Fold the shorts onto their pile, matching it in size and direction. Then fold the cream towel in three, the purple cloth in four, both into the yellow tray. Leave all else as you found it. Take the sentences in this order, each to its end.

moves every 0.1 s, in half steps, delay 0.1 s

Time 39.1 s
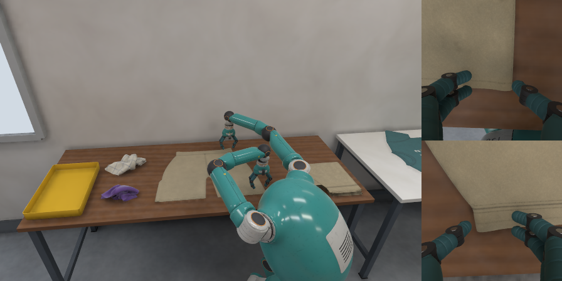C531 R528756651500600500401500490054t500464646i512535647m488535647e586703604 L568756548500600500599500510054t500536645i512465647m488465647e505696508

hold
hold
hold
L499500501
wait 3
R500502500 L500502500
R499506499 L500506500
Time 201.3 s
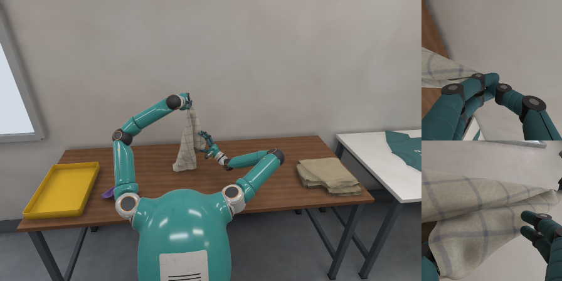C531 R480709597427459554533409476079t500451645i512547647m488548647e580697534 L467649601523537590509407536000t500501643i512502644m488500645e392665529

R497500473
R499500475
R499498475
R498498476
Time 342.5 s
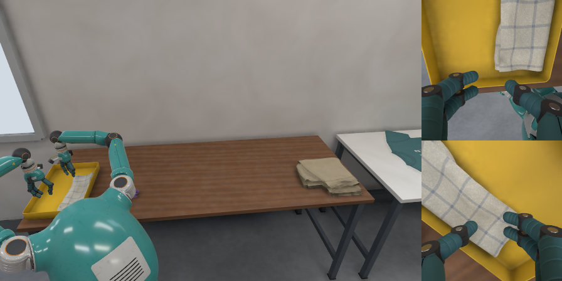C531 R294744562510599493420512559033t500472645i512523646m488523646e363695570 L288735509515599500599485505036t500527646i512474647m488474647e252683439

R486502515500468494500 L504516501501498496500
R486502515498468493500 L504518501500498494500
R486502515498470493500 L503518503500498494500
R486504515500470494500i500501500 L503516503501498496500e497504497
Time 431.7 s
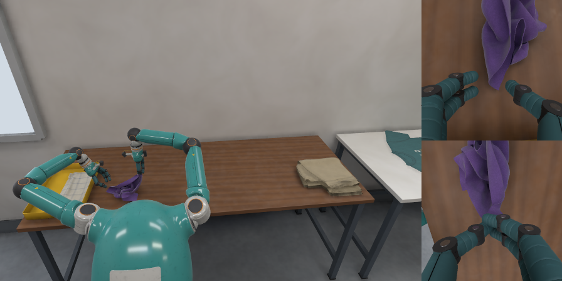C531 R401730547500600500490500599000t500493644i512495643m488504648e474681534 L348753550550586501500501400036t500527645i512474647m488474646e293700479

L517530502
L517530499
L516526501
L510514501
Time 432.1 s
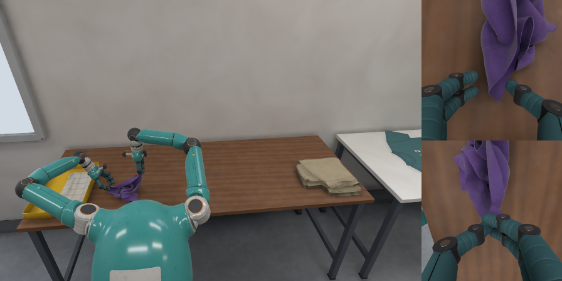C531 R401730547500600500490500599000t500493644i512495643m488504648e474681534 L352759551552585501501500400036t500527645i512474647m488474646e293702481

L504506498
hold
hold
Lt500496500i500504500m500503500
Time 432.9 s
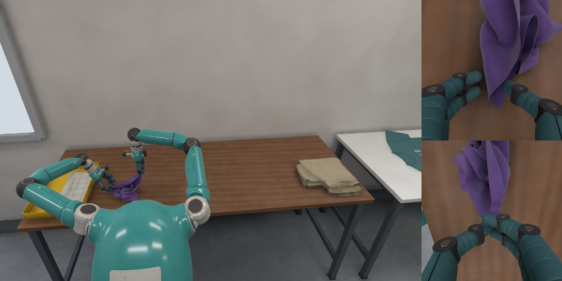C531 R401730547500600500490500599000t500493644i512495643m488504648e474681534 L353761551552585501501500400027t500522645i512479647m488478646e293703482

Lt500495500i500505500m500504500
L500500500t500495500i500505500m500504500
Lt500495500i500505500m500504500
L501500501t500495500i500505500m500504500
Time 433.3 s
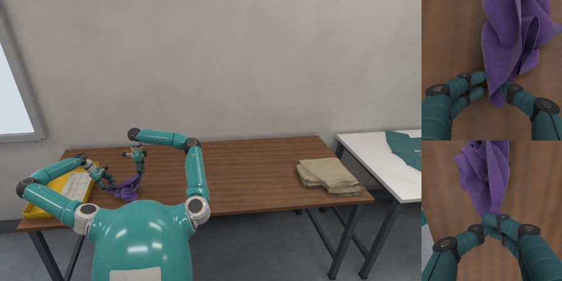C531 R401730547500600500490500599000t500493644i512495643m488504648e474681534 L353761551553585501502500400015t500516645i512484647m488482646e293703482

L501500501t500495500i500505500m500504500
Lt500495500i500505500m500504500
Lt500495500i500505500m500504500
Lt500495500i500505500m500504500
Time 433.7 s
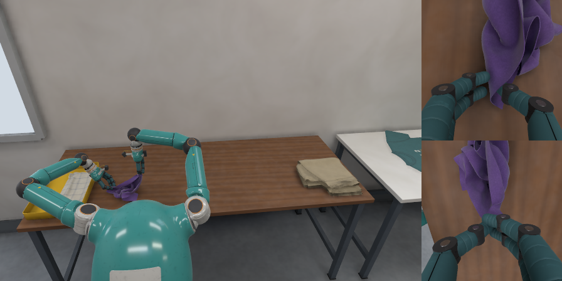C531 R401730547500600500490500599000t500493644i512495643m488504648e474681534 L354761551553585501502500400004t500510645i512490647m488487646e293703482

Lt500495500i500505500m500504500
Lt500495500i500505500m500504500
Lt500495500i500506500m500504501
Li500507499m500504500
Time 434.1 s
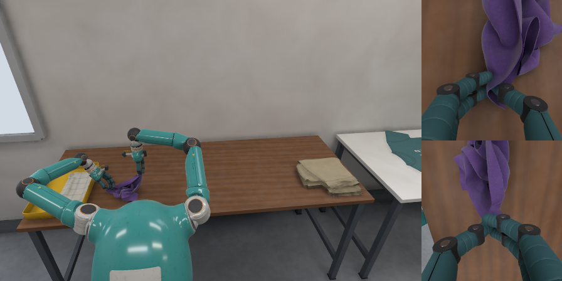C531 R401730547500600500490500599000t500493644i512495643m488504648e474681534 L354761551553585501502500400000t500506646i512493648m488491646e293703482

Lt500498499m500505500
Li500505498m500507499
Lm500507499
Lt500491496i500508496m500505497
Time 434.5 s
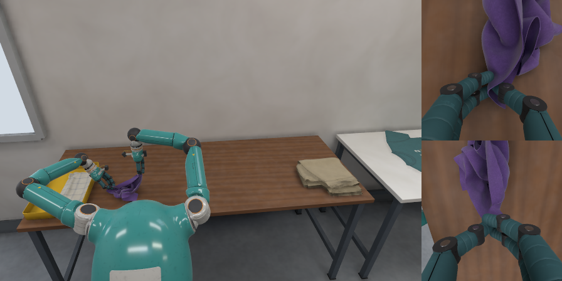C531 R401730547500600500490500599000t500493644i512495643m488504648e474681534 L354761551553585501502500400000t500507647i512495649m488494648e293703482

Lt500481490i500516492m500512493
Lt500473484i500523488m500519489
Lt500471482i500524486m500520488
Lm500520489
Lt500473483i500523487
L500498500
R507494504504500501500 L501478501503498506500
R516486509510500501500 L503454503506498511500
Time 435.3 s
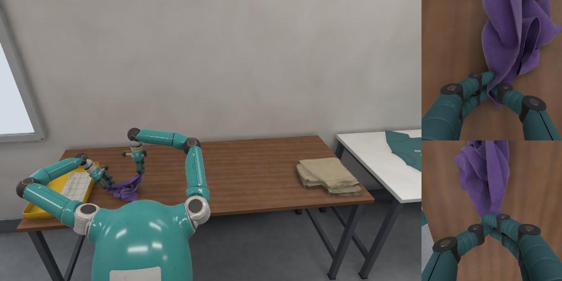C531 R401730547500600500490500599000t500493644i512495643m488504648e474681534 L354761551553585501502500400000t500504646i512496648m488496646e293703482

R522482512513500501500 L507440501506496514500e506474497
R523480513511500502500e527480492 L509438502506496514500
R525480515511500502500 L510436504508496512500
R525476515513500501500 L512438505508496512500
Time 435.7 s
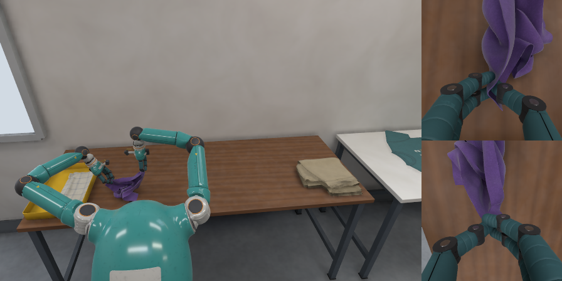C531 R405727549499600508490492599000t500493644i512495643m488504648e479678533 L355749552545589507504505400000t500504646i512496648m488496646e294698481

R523476516513500501500 L513440504508496512500
R523472516513500501500 L516440504509496511500
R525470517513500501500 L517440505512496511500
R523470519513500501500 L520442505512496511500
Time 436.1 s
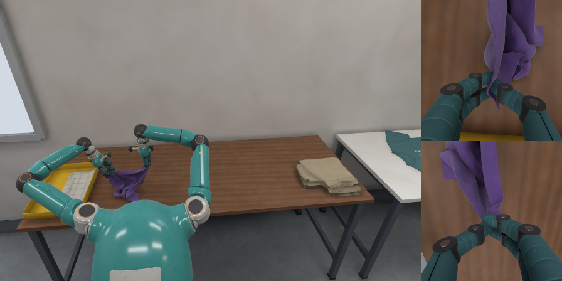C531 R410721553498598518490482598000t500493644i512495643m488504648e485675532 L357736553537592514506512401000t500504646i512496648m488496646e296694483

R525468520513500501500 L524442506512496511500
R526466519513500501500 L527442506510496509500
R526464519513500501500 L527444506510494509500
R526462519513500501500 L526444507512494511500e522470520
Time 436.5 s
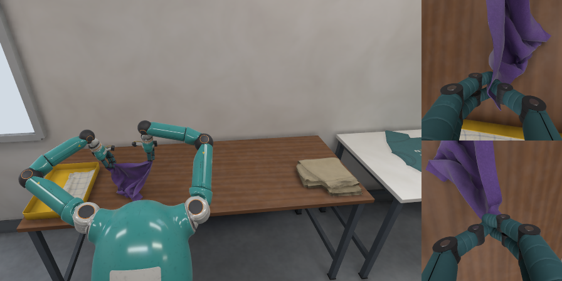C531 R415714557497596527490473596000t500493644i512495643m488504648e490672530 L362723554529593523508521403000t500504646i512496648m488496646e299690486

R528464517511500502500 L527444509512496511500m500519490e525468520
R529464519513500501500 L530444509513496509500e525470520
R530464517513500501500 L527448509513496509500
R530460517514500502500 L527448509516496509500
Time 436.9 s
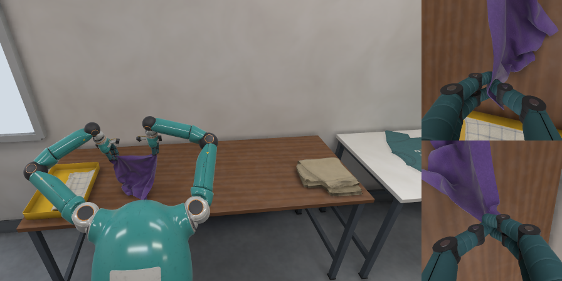C531 R421706562496593536490464593000t500493644i512495643m488504648e495670527 L368711556521592532510531405000t500504646i512496648m488496646e304684491

R532460516516500501500 L530448511517496508500
R532460516516500501500 L532446513517496508500
R532460516514500502500e529488480 L530448514517496508500
R535458516514500502500 L532450516517498508500
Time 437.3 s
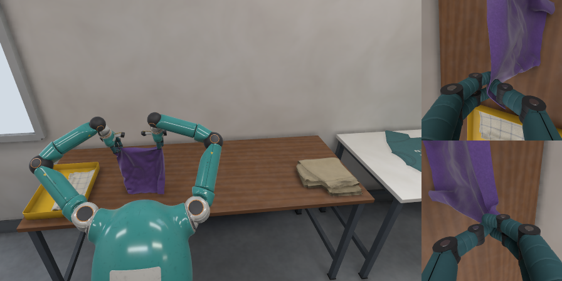C531 R428698565495589546491454588000t500494644i512495643m488504648e501668524 L374700559514589544510543410000t500504646i512496648m488496646e309679495

R536456514516500501500 L532452516517498508500
R535456516516500501500e525506496 L533450517519496509500
R535456516516500501500e525510499 L535452518519496509500e538478524
R537458515514502502500 L535454518517496508500
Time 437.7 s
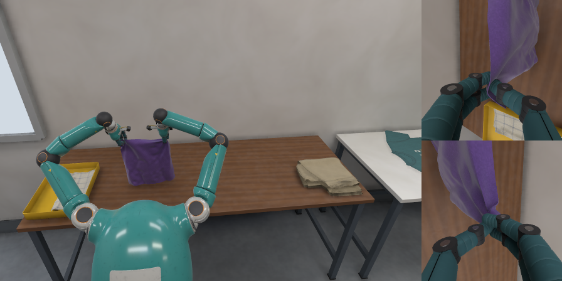C531 R435688569494583556491444582000t500494644i512495643m488504648e507667521 L381689562508583555509555417000t500504646i512496648m488496646e317673499

R526472510510502501500 L522470512512498505500
L509488502
L500498500
hold
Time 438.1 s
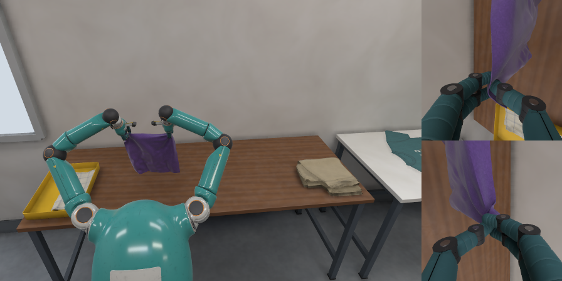C531 R441682571494579561492438578000t500494644i512495643m488504648e511667520 L386682565504578562508562422000t500504646i512496648m488496646e323670502

R500500500
hold
hold
hold
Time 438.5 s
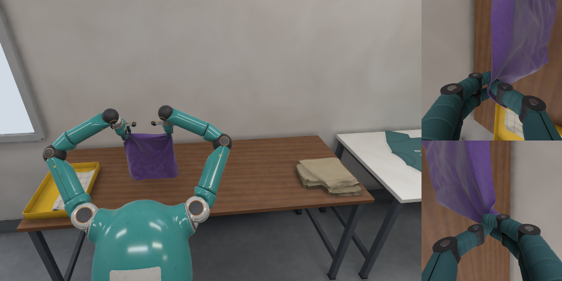C531 R441682571494579562492438578000t500494644i512495643m488504648e511667520 L386682565504578563508562422000t500504646i512496648m488496646e323670502

hold
hold
hold
hold
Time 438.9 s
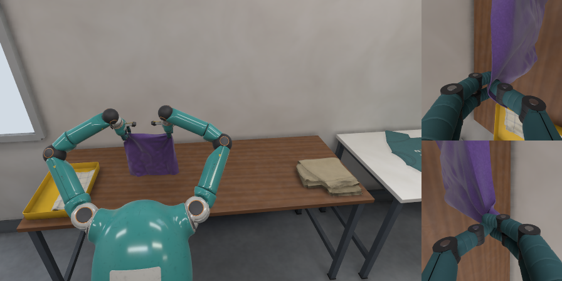C531 R441682571494579562492438578000t500494644i512495643m488504648e511667520 L386682565504578563508562422000t500504646i512496648m488496646e323670502

hold
hold
hold
hold
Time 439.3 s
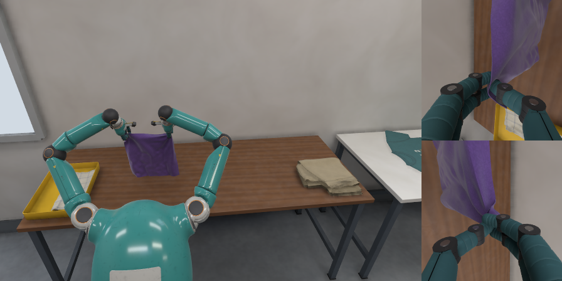C531 R441682571494579562492438578000t500494644i512495643m488504648e511667520 L386682565504578563508562422000t500504646i512496648m488496646e323670502

hold
hold
hold
hold
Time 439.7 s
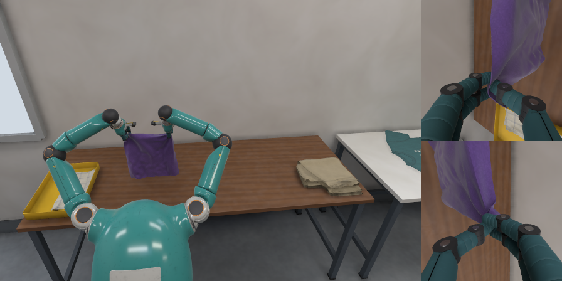C531 R441682571494579561492438578000t500494644i512495643m488504648e511667520 L386682565504578563508562422000t500504646i512496648m488496646e323670502

hold
hold
hold
hold
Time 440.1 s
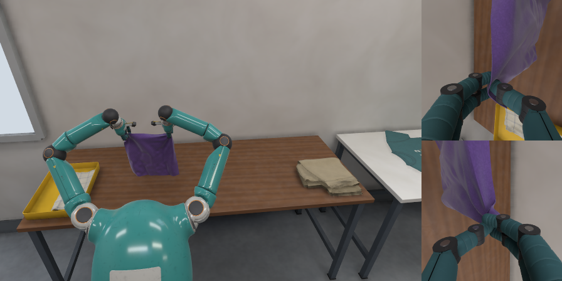C531 R441682571494579561492438578000t500494644i512495643m488504648e511667520 L386682565504578563508562422000t500504646i512496648m488496646e323670502

hold
hold
hold
hold
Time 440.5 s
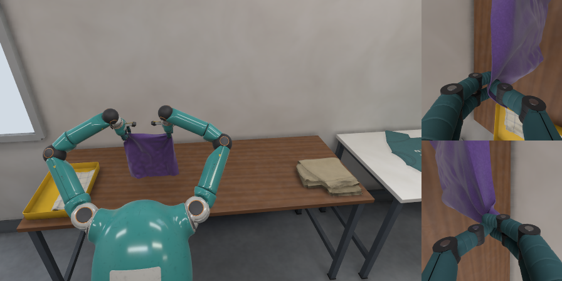C531 R441682571494579561492438578000t500494644i512495643m488504648e511667520 L386682565504578563508562422000t500504646i512496648m488496646e323670502

hold
hold
hold
hold
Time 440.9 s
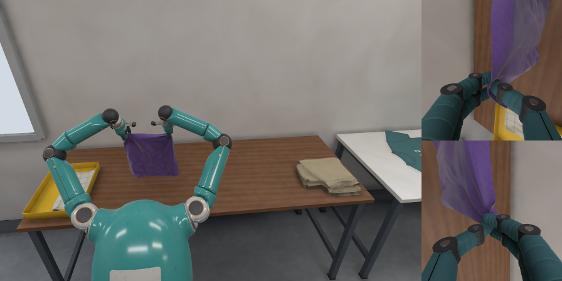C531 R441682571494579562492438578000t500494644i512495643m488504648e511667520 L386682565504578563508562422000t500504646i512496648m488496646e323670502

hold
hold
hold
hold
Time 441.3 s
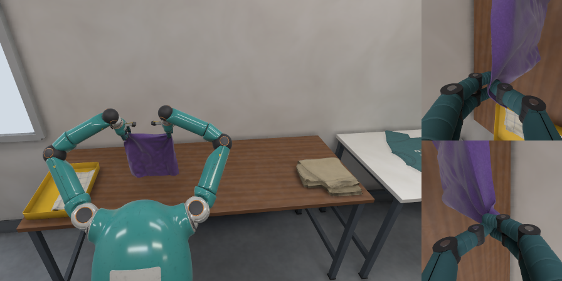C531 R441682571494579562492438578000t500494644i512495643m488504648e511667520 L386682565504578563508562422000t500504646i512496648m488496646e323670502

hold
hold
hold
hold
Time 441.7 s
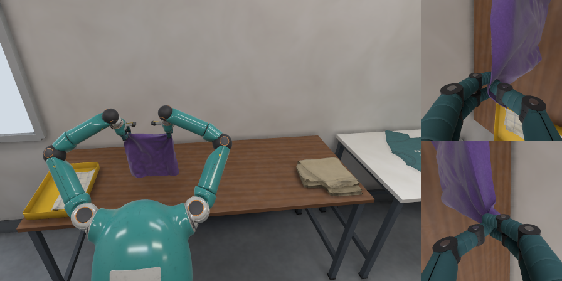C531 R441682571494579561492438578000t500494644i512495643m488504648e511667520 L386682565504578563508562422000t500504646i512496648m488496646e323670502

hold
hold
hold
hold
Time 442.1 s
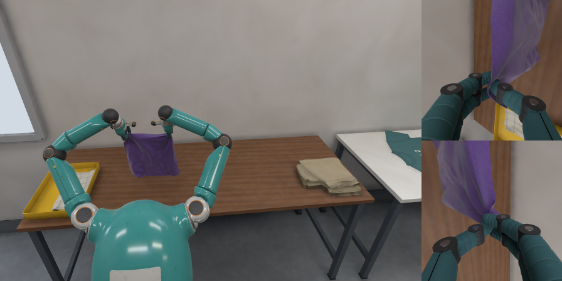C531 R441682571494579562492438578000t500494644i512495643m488504648e511667520 L386682565504578563508562422000t500504646i512496648m488496646e323670502

hold
hold
L499502501
R499510507497498500500 L498510509496500499500
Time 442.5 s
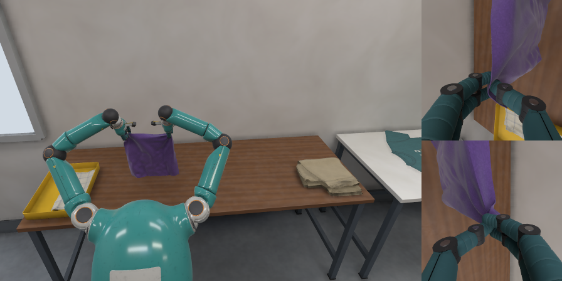C531 R441682571494579562492438578000t500494644i512495643m488504648e511667520 L386682565504578563508562422000t500504646i512496648m488496646e323670502

R499518516493498499500 L499518516493500499500
R498524520490500499500 L499522518490500499500
R496522516492500500500 L498524517490500499500
R498522511493500499500 L496524513493500499500
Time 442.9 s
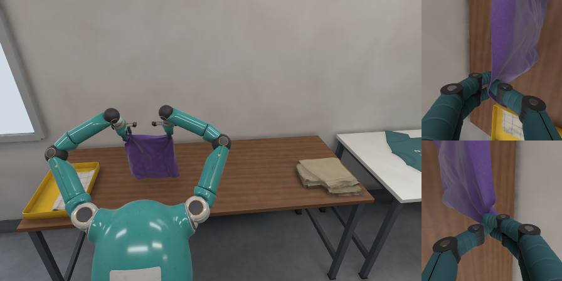C531 R440686574494582557491443581000t500494644i512495643m488504648e510669521 L385686568504581558508557418000t500504646i512496648m488496646e323671503

R500522508493500499500 L499524510493500499500
R500524506492500500500 L500524506491500498500
R499526504492500500500 L502524504491500498500
R499526501491500498500 L499524501492500500500
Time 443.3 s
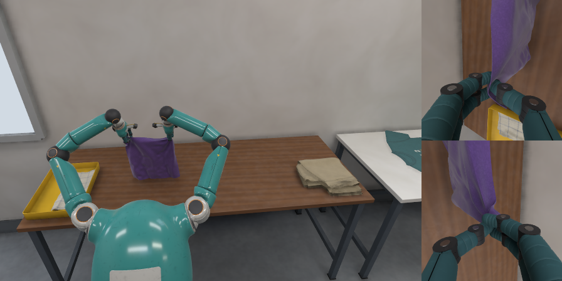C531 R440691576494585552491448585000t500494644i512495643m488504648e509671523 L385691570506585553509552415000t500504646i512496648m488496646e324674505

R500524497491500498500 L499526499492500500500
R500526497490500499500 L500526497490500499500
R501526496490500499500 L501526496490500499500
R500524494493500499500e503502500 L501524496491500498500
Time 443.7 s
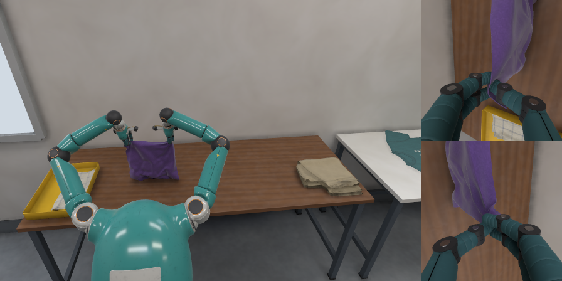C531 R440697575495589546491454588000t500494644i512495643m488504648e509673525 L385697569506588547509546412000t500504646i512496648m488496646e323676507

R500522492493500499500 L501522493493500499500
R501520487493500499500 L501520487493500499500
R502520486493500499500 L502520483493500499500
R502518483493500499500 L502518483493500499500
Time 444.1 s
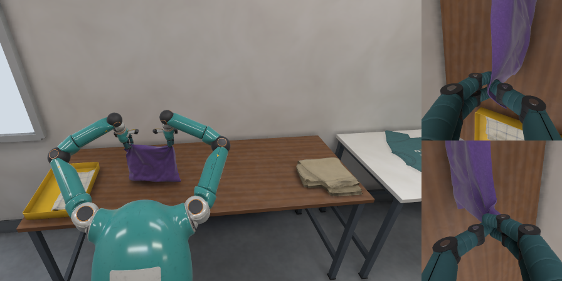C531 R440702573496591541490458590000t500494644i512495643m488504648e509674525 L386702567507591542509541409000t500504646i512496648m488496646e323677507

R502518480492500500500 L502518480493500499500
R503518479 L503518479493500499500e493500493
R503516479494500500500 L502516480494500500500
R502516480493500499500 L502516480494500500500
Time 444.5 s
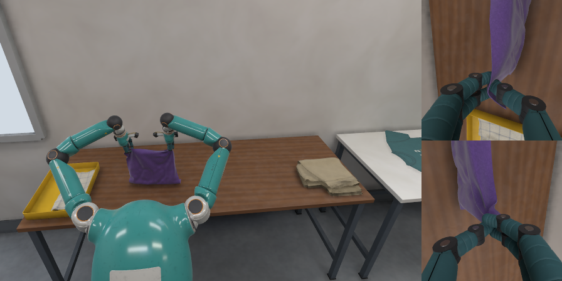C531 R441706568496593537490463592000t500494644i512495643m488504648e511675526 L386706563507593537510537407000t500504646i512496648m488496646e321678507

R501518482493500499500 L502518480493500499500
R502520480493500499500 L502520480493500499500
R503520481493500499500 L503518481493500499500
R502518483493500499500 L502518483493500499500
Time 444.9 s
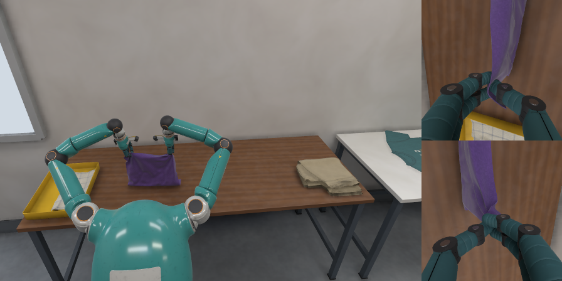C531 R441710564496595532490468594000t500494644i512495643m488504648e512676526 L386710558507594533510532406000t500504646i512496648m488496646e320679506

R502518483493500499500 L502518483492500500500
R502518483493500499500 L502520483493500499500
R502518483493500499500 L502520483493500499500
R502518483493500499500 L501518482493500499500
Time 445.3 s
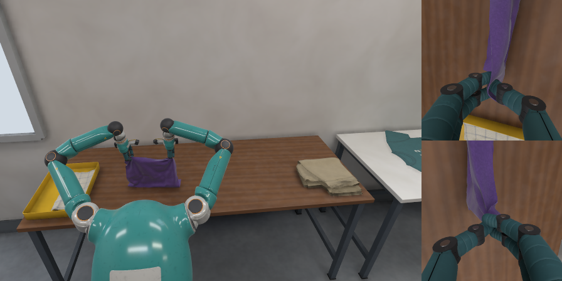C531 R442714560497596527490473596000t500494644i512495643m488504648e513678526 L387714554508596528510527404000t500504646i512496648m488496646e319680506

R501518482493500499500 L502518483493500499500
R501520482493500499500 L503518481493500499500
R502518483494500500500 L502518483493500499500
R503518481494500500500e510500495 L502518483494500500500
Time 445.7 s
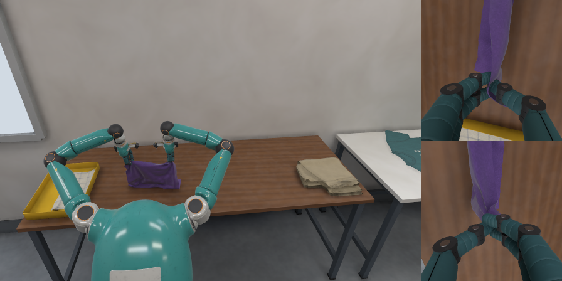C531 R442718556498597522490478597000t500494644i512495643m488504648e514679526 L387718550509597523510522403000t500504646i512496648m488496646e318682506

R502518483493500499500 L503518481494500500500
R502518483493500499500 L502518480493500499500
R502518483493500499500 L501518484493500499500
R501510490 L500512492e498496496
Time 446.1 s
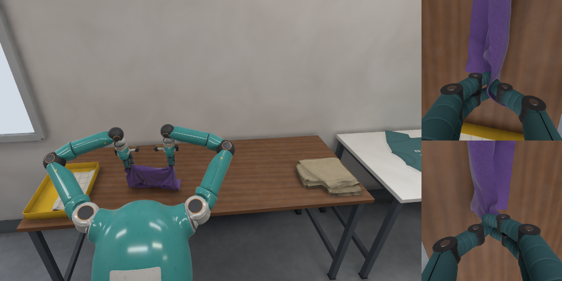C531 R443722552498598518490482598000t500494644i512495643m488504648e516680526 L388722546509598518510517402000t500504645i512496648m488496646e317683506

Le500496497
hold
hold
R500500500
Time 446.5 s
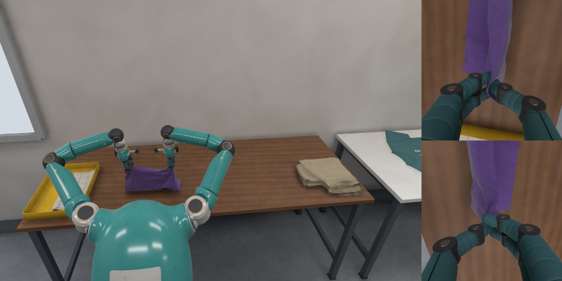C531 R443723551498599517490483598000t500494644i512495643m488504648e516680526 L388723545509598517510516402000t500504645i512496648m488496646e316683505

hold
hold
hold
hold
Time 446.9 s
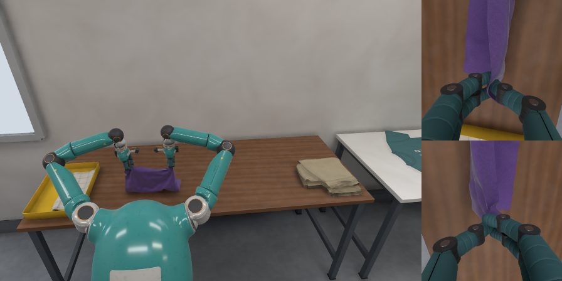C531 R443723551498599517490483598000t500494644i512495643m488504648e516680526 L388723545509598517510516402000t500504645i512496648m488496646e316683505

hold
hold
R494506489499502501500 L497500497499502501500
R489510479499506501500 L493500496499506501500
R488512475499506499500 L490500496499508501500
